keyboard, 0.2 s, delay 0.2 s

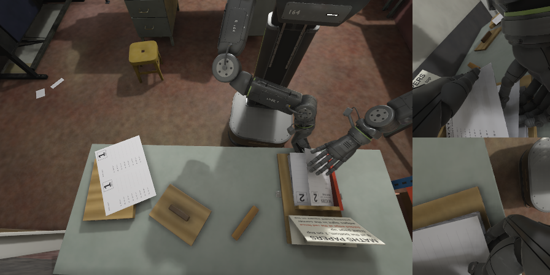R 347 714 236, 42 40 -82, -18 92 35, 11, tips 13 28 104, 17 53 106, 4 50 104, -11 50 102, -23 51 91. L 388 676 223, -11 99 -8, 80 14 58, 25, tips 47 -87 63, 22 -121 81, 4 -128 86, -15 -122 82, -33 -103 71. Base. Camera 1484, -4 91 41, 100 4 0

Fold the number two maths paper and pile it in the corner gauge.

R> d1 r3 w18 k2 l1 z4 middle 0 -3 0 L> f25 s1
